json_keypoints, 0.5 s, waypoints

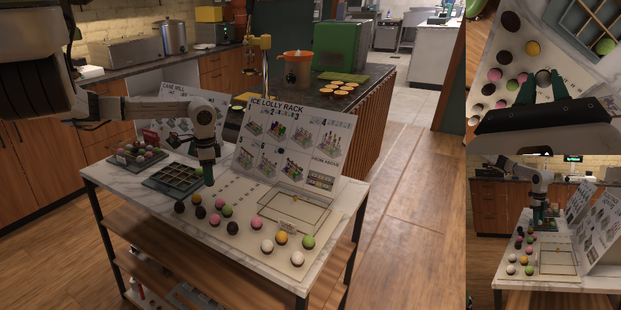R 738 163 913, 0 0 -100, 49 87 0, 32. Base. Camera 279 -555 1450, 55 69 -47, 77 -64 -4
{"arm": {"points": [737.7, 163.3, 1033.3, 725.0, 140.5, 913.3, 750.5, 186.1, 913.3]}, "base": [0.0, 0.0, 0.000]}

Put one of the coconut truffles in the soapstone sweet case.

{"arm": {"points": [767.8, 318.7, 1030.3, 755.8, 297.2, 910.2, 780.2, 341.1, 910.4]}, "base": [-0.1, 0.0, 0.000]}
